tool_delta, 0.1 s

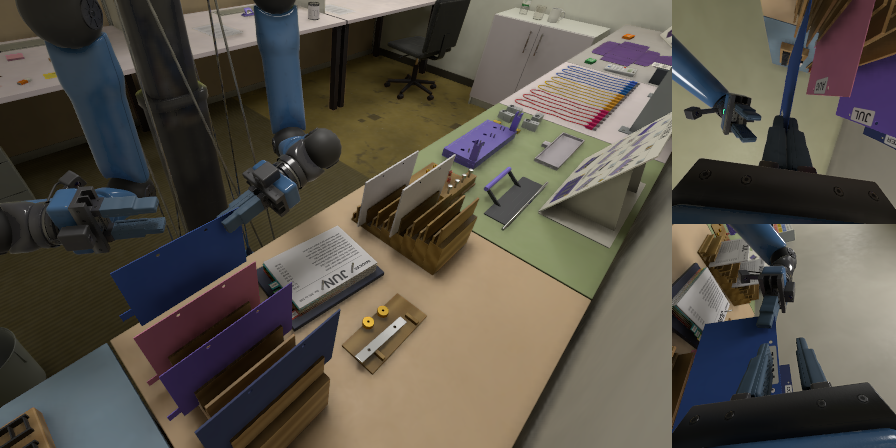R -268 386 415, 98 0 20, 0 -100 0, 32. L -162 421 445, -69 26 -68, 71 6 -70, 5. Base. Camera 656, 3 68 73, 100 -5 0

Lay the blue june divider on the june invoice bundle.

R500500500 L468505479501499494495 B500500500
